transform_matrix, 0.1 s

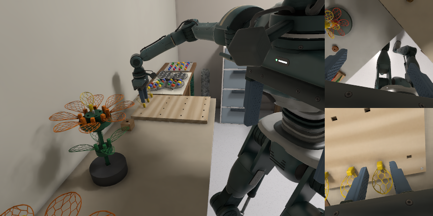R 340 -605 56, -6 2 -100, 53 85 -1, 38. L 312 236 345, 0 0 -100, -1 -100 0, 110. Base. Camera 512 404 518, -23 -86 -46, -95 30 -9
right matrix: -0.849 0.525 -0.060 0.340 0.525 0.851 0.023 -0.605 0.063 -0.012 -0.998 0.056; gripper: 0.038
left matrix: 1.000 -0.008 0.002 0.312 -0.008 -1.000 -0.003 0.236 0.002 0.003 -1.000 0.345; gripper: 0.110
base: 0.000 0.000 0.000

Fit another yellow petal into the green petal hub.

right matrix: -0.845 0.532 -0.060 0.340 0.531 0.847 0.023 -0.605 0.063 -0.013 -0.998 0.040; gripper: 0.018
left matrix: 1.000 -0.007 0.002 0.312 -0.007 -1.000 -0.003 0.236 0.002 0.003 -1.000 0.345
